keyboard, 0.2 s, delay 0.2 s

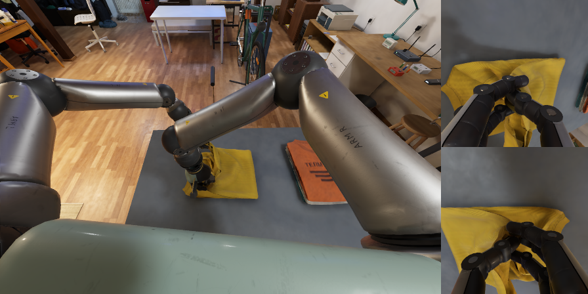R -64 602 235, 14 99 0, -99 14 -1, 0, tips 0 -2 141, 23 -2 143, 0 14 148, -23 -3 143. L -66 598 442, 41 91 2, 91 -41 0, 0, tips 0 -2 142, 23 9 142, 0 -19 146, -23 0 143. Base. Head 5 55. Camera 734, 0 82 57, 100 0 0

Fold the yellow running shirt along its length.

-
